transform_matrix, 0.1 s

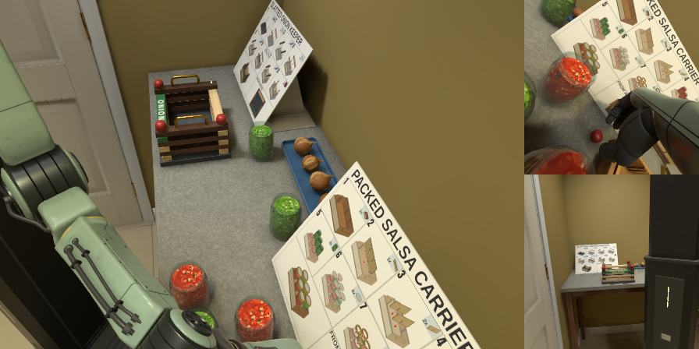R 637 -116 59, 19 -17 -97, 65 76 -1, 39, tips 19 27 149, 30 85 150, 8 85 150, -14 48 80. Base. Camera 674 -303 711, -28 68 -68, 91 40 2
matrix: -0.737 0.647 0.195 0.637 0.624 0.762 -0.173 -0.116 -0.260 -0.006 -0.965 0.059; gripper: 0.039; thumb: 0.019 0.027 0.149; index: 0.030 0.085 0.150; middle: 0.008 0.085 0.150; ring: -0.014 0.048 0.080
base: 0.000 0.000 0.000

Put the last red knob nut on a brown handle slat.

matrix: -0.736 0.648 0.195 0.636 0.626 0.762 -0.167 -0.116 -0.257 -0.001 -0.967 0.043; middle: 0.008 0.084 0.150; ring: -0.014 0.048 0.079
